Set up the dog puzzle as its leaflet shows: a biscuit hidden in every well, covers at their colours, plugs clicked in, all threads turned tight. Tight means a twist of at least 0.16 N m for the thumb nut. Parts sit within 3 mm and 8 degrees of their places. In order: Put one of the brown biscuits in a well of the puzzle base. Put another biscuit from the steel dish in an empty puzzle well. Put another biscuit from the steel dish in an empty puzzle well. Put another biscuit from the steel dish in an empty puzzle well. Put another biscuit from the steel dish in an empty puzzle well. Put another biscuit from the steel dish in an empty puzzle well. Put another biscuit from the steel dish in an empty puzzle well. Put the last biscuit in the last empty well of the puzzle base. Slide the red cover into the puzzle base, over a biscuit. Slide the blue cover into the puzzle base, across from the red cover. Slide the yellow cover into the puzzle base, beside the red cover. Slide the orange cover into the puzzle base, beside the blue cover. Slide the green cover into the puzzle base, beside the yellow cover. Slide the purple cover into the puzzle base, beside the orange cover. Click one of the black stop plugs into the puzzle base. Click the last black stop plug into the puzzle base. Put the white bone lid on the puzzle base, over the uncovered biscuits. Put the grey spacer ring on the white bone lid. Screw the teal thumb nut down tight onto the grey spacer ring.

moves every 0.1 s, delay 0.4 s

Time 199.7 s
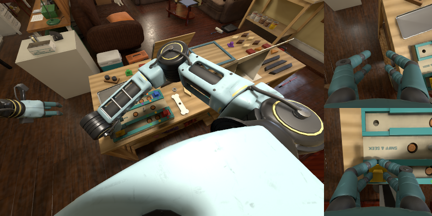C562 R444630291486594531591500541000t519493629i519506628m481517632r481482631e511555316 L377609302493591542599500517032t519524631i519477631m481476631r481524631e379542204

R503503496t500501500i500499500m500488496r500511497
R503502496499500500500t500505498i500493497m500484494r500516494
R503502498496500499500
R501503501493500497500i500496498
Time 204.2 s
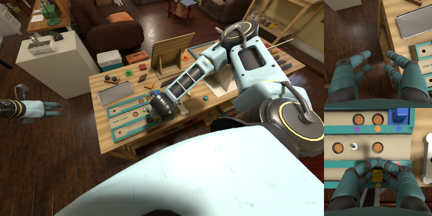C562 R493635313486594531591500541000t519491629i519508628m481517631r481481631e560548329 L377609302493591542599500517032t519524631i519477631m481476631r481524631e378543204

hold
Rt500499500i500501500m500489496r500512496
Rt500496502i500505502m500493498r500507498
hold
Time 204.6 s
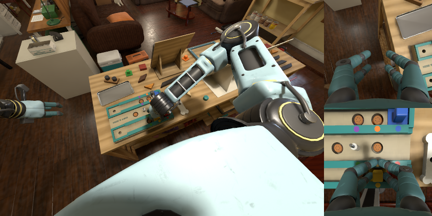C562 R493635313486594531591500541000t519493628i519506628m481517631r481482631e560548329 L377609302493591542599500517032t519524631i519477631m481476631r481524631e378543204

Rt500501500i500499500m500489496r500512496
Rt500505498i500493497m500484494r500516494
hold
Ri500496498
Rt500500499i500499499m500487495r500513495
Rt500492501i500508502m500496498r500505498
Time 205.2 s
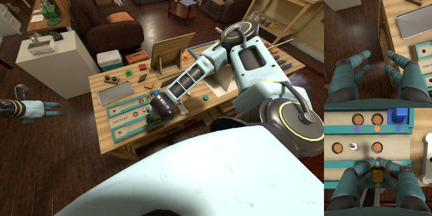C562 R493635313486594531591500541001t519491629i519508629m481517631r481482631e560548329 L377609302493590542599500517032t519524631i519477631m481476631r481524631e378543204

Rt500485502i500516503m500505499r500496499
Rt500485502i500517503m500507500r500494500
Rm500507500r500494500
Rt500496501
Rm500502500r500498500
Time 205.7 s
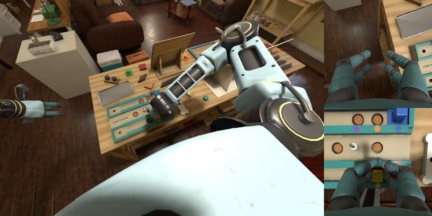C562 R493635313486594531591500541005t519488629i519509628m481518631r481481631e560548329 L377609302493591542599500517032t519524631i519477631m481476631r481524631e378543204

hold
hold
Rm500502501
hold
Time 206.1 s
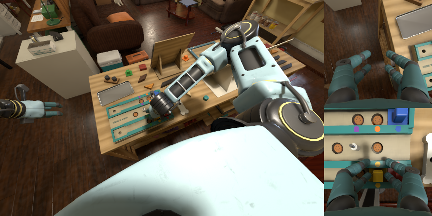C562 R493635313486594531591500541031t519476631i519523631m481523631r481475631e560548329 L377609302493591542599500517032t519524631i519477631m481476631r481524631e378543204

hold
R502493500
R502481500m500502500
R508467507500501501500
R518455517501504501500m500500499
R530449529502507501500m500499500
